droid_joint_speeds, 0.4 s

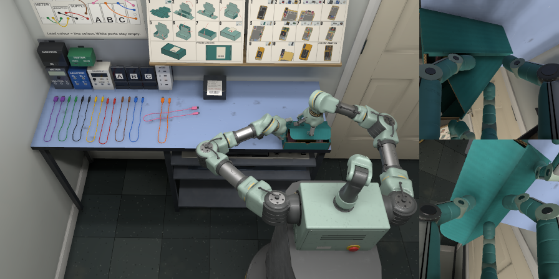R joints 87 10 -71 93 127 -136 132, 520 8 956, 20 -1 -98, 98 -3 20, 39, tips 0 -28 147, 24 14 147, -24 14 147. L joints 76 46 -78 115 -137 68 108, 565 108 894, 50 -45 -74, 60 80 -8, 41, tips 0 28 147, 25 -14 147, -25 -14 147. Torso joints 285. Base. Camera -571 433 2421, 57 1 -82, 1 -100 -1

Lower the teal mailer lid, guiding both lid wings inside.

[-0.06, -0.04, 0.01, -0.26, 0.13, 0.00, -0.17, 0.72, 0.000, 0.000, 0.000, 0.000, 0.000, 0.000, 0.000, 0.000, 0.000, 0.00, 0.00, 0.00, 0.00, 0.00, 0.00, 0.00, 0.82, 0.000, 0.000, 0.000, -0.002, 0.003, 0.000, 0.000, 0.000, 0.000, 0.000, 0.000, 0.000, 0.000]
